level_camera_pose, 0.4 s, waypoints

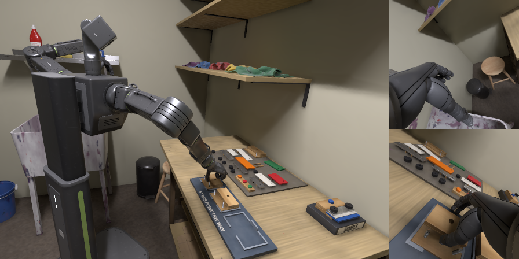R 125 514 852, -3 97 22, 95 -5 31, 56, tips 13 5 105, 20 73 105, 5 74 106, -9 34 52, -18 33 47. L -596 114 1453, 0 100 0, -60 0 -80, 81, tips 13 10 103, 18 -89 104, 3 -90 105, -11 -90 102, -24 -88 86. Base. Camera 559, 2 31 95, 100 -6 0
R531629463497597522595495531056t500500500i500500500m500500500r500500500l500500500 L351528613500600500440500420081t500500500i500500500m500500500r500500500l500500500 B500500500

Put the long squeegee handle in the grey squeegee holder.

R531596463497597522595495531055t500501500m500499500r500500504l500500502
